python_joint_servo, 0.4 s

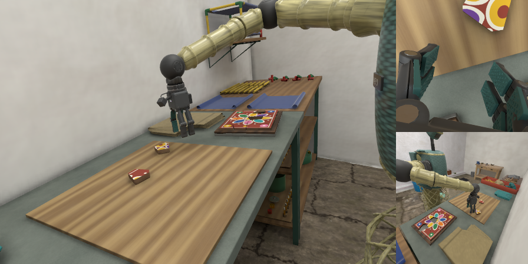R joints 106 42 63 102 98 72 6, 752 -191 73, -1 -1 -100, 76 -65 0, 73. Torso joints 609. Base. Camera 328 579 344, 41 -86 -31, -91 -38 -13
arm.servo_j([1.841, 0.738, 1.099, 1.783, 1.715, 1.260, 0.111])
arm.gripper.move(0.073)
torso.move(0.609)
base.move(0.000, 0.000, 0.000)

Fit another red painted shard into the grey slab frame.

arm.servo_j([1.782, 0.604, 1.135, 1.623, 1.735, 1.252, -0.047])
